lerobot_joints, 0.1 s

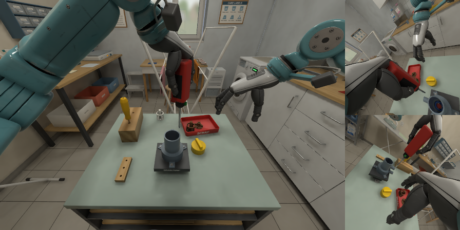R joints 115 55 -79 99 112 -75 -17, 515 -201 1066, 0 0 -100, 43 90 0, 89, tips 15 -5 124, 23 99 126, 7 99 125. L joints 114 13 -58 88 78 -93 34, 520 -20 1153, 0 -3 -100, -77 64 -2, 37, tips 21 -22 124, 22 -76 125, 6 -71 126. Torso joints 214. Base. Head 0 35. Camera 197 -1 1284, 82 0 -57, 0 -100 0
{"right_j1.pos": 114.9, "right_j2.pos": 54.8, "right_j3.pos": -78.6, "right_j4.pos": 98.9, "right_j5.pos": 112.4, "right_j6.pos": -74.9, "right_j7.pos": -17.4, "right_grip.pos": 92, "right_thumb_x.pos": 15.3, "right_thumb_y.pos": -5.1, "right_thumb_z.pos": 124.2, "right_index_x.pos": 23.4, "right_index_y.pos": 98.8, "right_index_z.pos": 125.5, "right_middle_x.pos": 6.6, "right_middle_y.pos": 98.6, "right_middle_z.pos": 125.2, "left_j1.pos": 113.5, "left_j2.pos": 13.2, "left_j3.pos": -58.4, "left_j4.pos": 87.6, "left_j5.pos": 78.4, "left_j6.pos": -92.5, "left_j7.pos": 33.9, "left_grip.pos": 38, "left_thumb_x.pos": 20.8, "left_thumb_y.pos": -22.3, "left_thumb_z.pos": 123.9, "left_index_x.pos": 22.4, "left_index_y.pos": -76.2, "left_index_z.pos": 125.1, "left_middle_x.pos": 6.4, "left_middle_y.pos": -71.5, "left_middle_z.pos": 126.3, "t1.pos": 214.0, "forward.pos": 0.0, "left.pos": 0.0, "turn_left.pos": 0.0, "pan.pos": -0.1, "tilt.pos": 35.1}

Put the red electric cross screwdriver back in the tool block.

{"right_j1.pos": 114.9, "right_j2.pos": 54.8, "right_j3.pos": -78.6, "right_j4.pos": 98.9, "right_j5.pos": 112.4, "right_j6.pos": -74.9, "right_j7.pos": -17.4, "right_grip.pos": 92, "right_thumb_x.pos": 15.7, "right_thumb_y.pos": -4.3, "right_thumb_z.pos": 124.1, "right_index_x.pos": 23.5, "right_index_y.pos": 98.3, "right_index_z.pos": 125.5, "right_middle_x.pos": 6.7, "right_middle_y.pos": 99.0, "right_middle_z.pos": 125.1, "left_j1.pos": 114.6, "left_j2.pos": 15.7, "left_j3.pos": -57.9, "left_j4.pos": 82.0, "left_j5.pos": 77.5, "left_j6.pos": -93.5, "left_j7.pos": 30.5, "left_grip.pos": 22, "left_thumb_x.pos": 18.4, "left_thumb_y.pos": -46.4, "left_thumb_z.pos": 116.5, "left_index_x.pos": 22.2, "left_index_y.pos": -74.2, "left_index_z.pos": 124.9, "left_middle_x.pos": 6.0, "left_middle_y.pos": -54.5, "left_middle_z.pos": 120.6, "t1.pos": 213.9, "forward.pos": -0.1, "left.pos": -0.1, "turn_left.pos": 0.0, "pan.pos": -0.1, "tilt.pos": 35.1}
